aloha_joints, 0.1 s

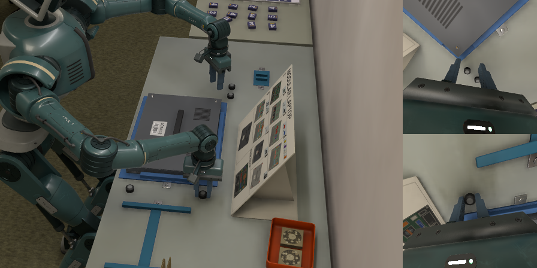R joints 83 41 -96 79 -94 79 -51, 537 -245 9, 1 -1 -100, -100 -1 -1, 24. L joints 83 40 -82 85 -95 93 79, 526 221 83, 0 0 -100, -57 82 0, 42. Torso joints 338. Base. Camera 658 -1420 1220, -8 76 -64, 99 12 2
[1.449, 0.706, -1.439, 1.481, -1.664, 1.615, 1.374, 0.38, 1.449, 0.709, -1.668, 1.387, -1.639, 1.380, -0.894, 0.22, 0.338, 0.000, 0.000, 0.000]

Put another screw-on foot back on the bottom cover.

[1.475, 0.745, -1.460, 1.366, -1.653, 1.595, 1.693, 0.38, 1.453, 0.710, -1.666, 1.388, -1.636, 1.385, -0.894, 0.19, 0.335, 0.000, 0.000, 0.000]
